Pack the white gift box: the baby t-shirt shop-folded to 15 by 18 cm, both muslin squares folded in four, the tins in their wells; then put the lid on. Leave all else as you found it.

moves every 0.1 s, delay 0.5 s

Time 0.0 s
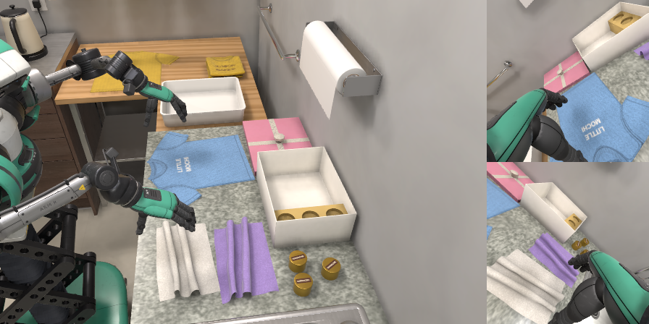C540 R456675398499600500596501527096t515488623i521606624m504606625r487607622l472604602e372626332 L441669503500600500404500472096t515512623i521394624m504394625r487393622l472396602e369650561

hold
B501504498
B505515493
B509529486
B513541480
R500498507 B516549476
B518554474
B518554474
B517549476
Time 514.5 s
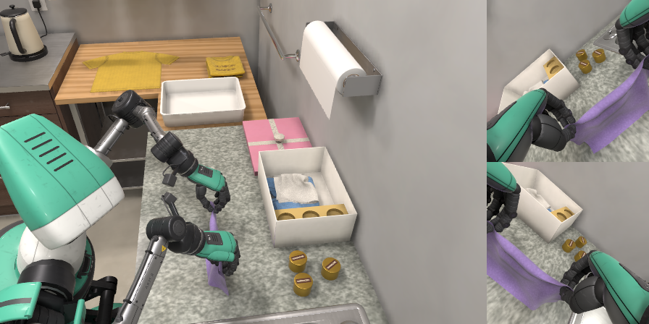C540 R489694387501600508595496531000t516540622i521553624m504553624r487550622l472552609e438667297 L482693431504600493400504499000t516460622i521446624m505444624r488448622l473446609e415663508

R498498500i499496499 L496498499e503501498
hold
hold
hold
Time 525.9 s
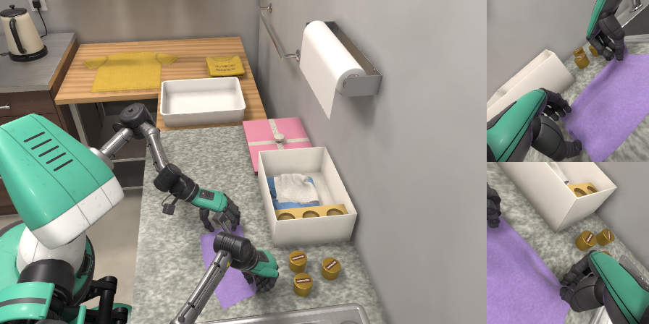C540 R509717390482598498588517544000t515539623i520552626m504551625r487547622l472549609e451676308 L488716434524597493403525507048t515484624i521421625m504421625r488423622l473421609e415680516

L502505499502500515500t500506501e511491490
L502505499502500514500
L502504500501500509500
hold
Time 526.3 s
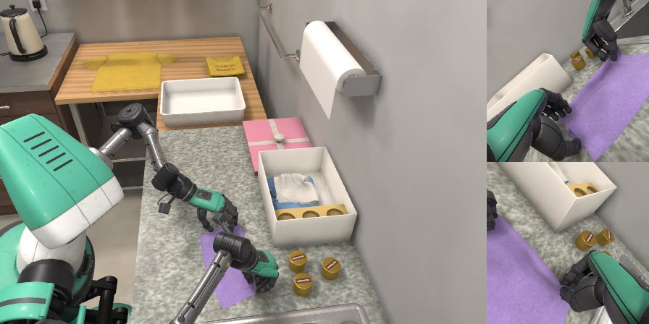C540 R509717390482598498588517544000t515539623i520552626m504551625r487547622l472549609e451676308 L487716434525597492404526512047t515483624i521421625m504421626r488421622l473418609e413681518

hold
Lm500499500
Lt501500500m500499500
Lt501503499i500497500m500496500r500497500l500498500
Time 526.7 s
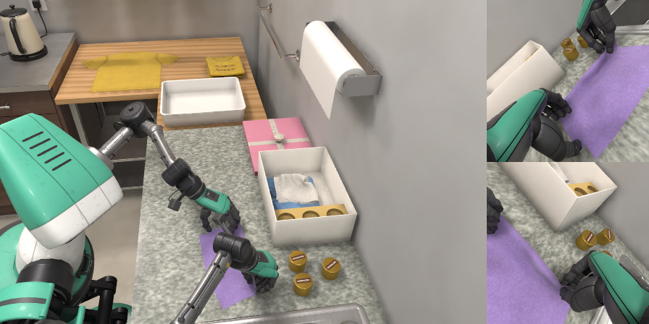C540 R509717390482598498588517544000t515539623i520552626m504551625r487547622l472549609e452677308 L486718434507600494401507513049t515485624i521421625m504421626r488421622l473418609e417677514

L501502500500498501500t501509499i500491500m500489500r500491500l500492500
L502502501500497501500t501514499i500488500m500484500r500488500l500492499
L503502501500496501500m499483500
L504502501500496501500t499503500m499487500l500497499
L504502501501496501500m499492501
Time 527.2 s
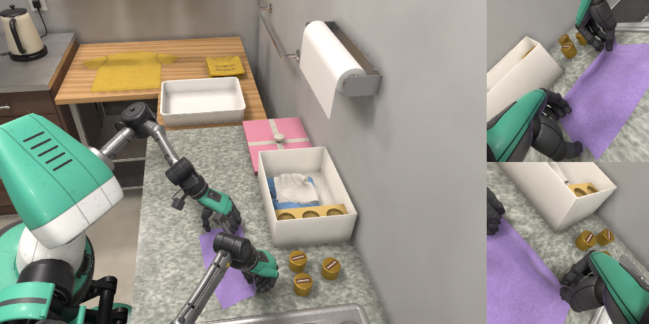C540 R509717390482598498588517544000t515539623i520552626m504551625r487547622l472549609e452677308 L487718434501600495401502513052t515488625i521421625m504421625r488421622l473418609e418677513

L504502502501495501500t499497501l499495498
L504502502500495501500m500499501
L504502502500496501500t500495501i500501500r500503500l500502501
Lt501489500i500505500m500504501
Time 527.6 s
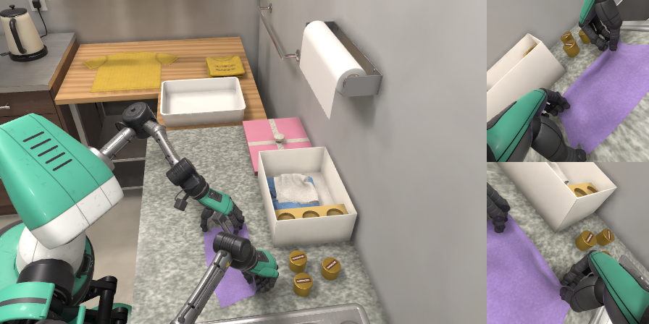C540 R509717390482598498588517544000t515539623i520552626m504551625r487547622l472549609e452677308 L487718434501600495400501509078t516501624i521409625m504406624r488409622l473412610e419677513

Lt501481500i499509501m500507501
L500502501500499501500t501478498i499511500m500508501
Lt500486498i500509499m500509500r500505500l500503500
Lt500495499i500507499m500510500r500509500l500508500
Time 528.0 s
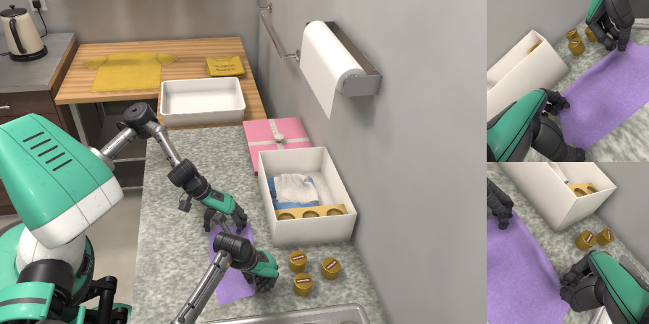C540 R509717390482598498588517544000t515539623i520552626m504551625r487547622l472549609e452677308 L489718434501600495400501502078t515498625i521409625m504402625r488408622l473410609e420676511

Li500505500m500510500r500511500l500510500
Li500504500m500508500r500509500l500508500
Lt499502500m500506500r500507500l500506500
Lm500505501r500505500l500504500
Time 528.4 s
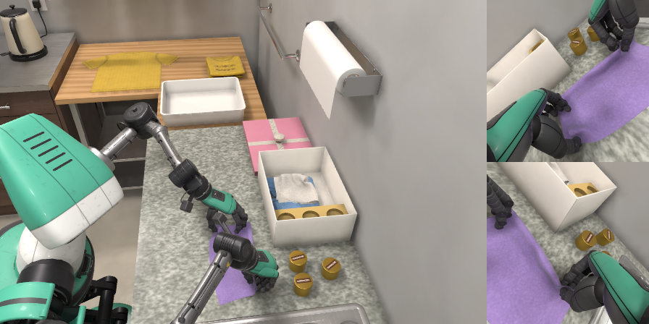C540 R509717390482598498588517544000t515539623i520552626m504551625r487547622l472549609e452677308 L490718435501600495400501501049t516478624i520419626m504407625r488411622l472410609e420676511

L500502500t499502500l500503500
Lt500502501
Lr500501500
Ll500501500
